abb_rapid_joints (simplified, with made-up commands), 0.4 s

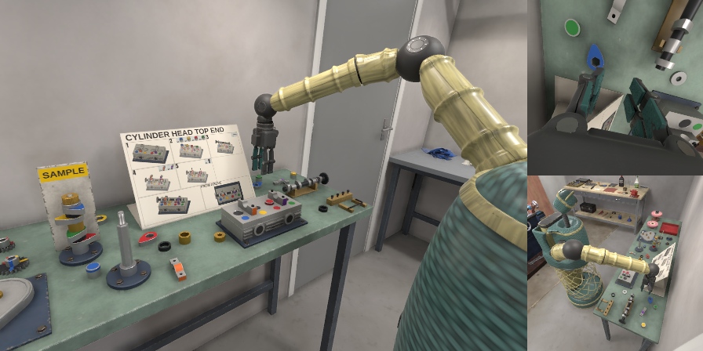R joints 132 23 30 81 140 66 117, 869 -233 107, 0 1 -100, -100 4 0, 44. Torso joints 534. Base. Camera 90 432 456, 71 -61 -35, -64 -77 5
MoveAbsJ [132.3,22.8,30.1,80.7,139.8,66.0,117.3], v10, fine, tool0;
g_MoveTo 44.4;
Set_torso [534.5];
Set_base [0.0,0.0,0.0];

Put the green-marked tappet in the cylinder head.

MoveAbsJ [124.3,22.4,31.1,65.7,139.9,70.3,109.3], v300, fine, tool0;
Set_base [0.1,0.0,0.0];
